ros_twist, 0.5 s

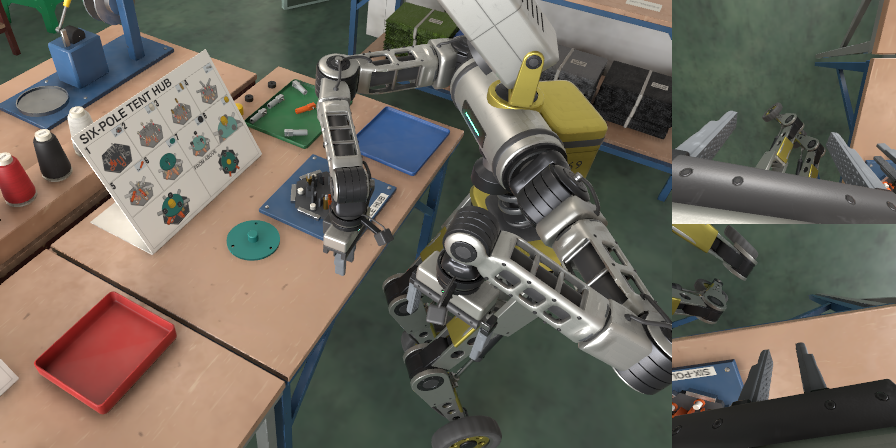R 370 107 99, 0 0 -100, 59 81 0, 30. L 271 377 240, 0 0 -100, 60 -80 0, 110. Base. Camera 558 859 997, -15 -68 -71, -98 18 4

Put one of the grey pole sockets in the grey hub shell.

right_twist: {linear: {x: 0.009, y: -0.222, z: 0.000}, angular: {x: 0.00, y: 0.01, z: -1.04}}
right_gripper: {position: 0.030}
left_twist: {linear: {x: 0.000, y: 0.000, z: 0.000}, angular: {x: 0.00, y: 0.00, z: 0.00}}
left_gripper: {position: 0.110}
cmd_vel: {linear: {x: 0.000, y: 0.000}, angular: {z: 0.000}}
